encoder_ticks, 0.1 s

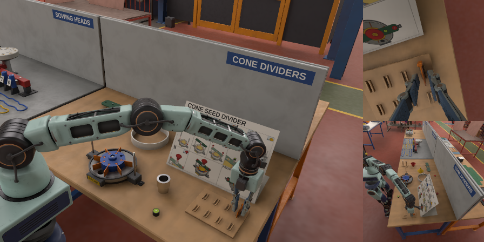R joints 44 75 -12 40 12 67 -51, 496 -509 898, 0 0 -100, -1 -100 0, 23. Torso joints 449. Base. Camera -275 -724 1714, 72 46 -52, 56 -83 5
2545,2898,1916,2499,2189,2805,1463,23,449,0,0,2048

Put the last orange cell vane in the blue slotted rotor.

2546,2905,1917,2497,2189,2797,1463,23,449,0,0,2048
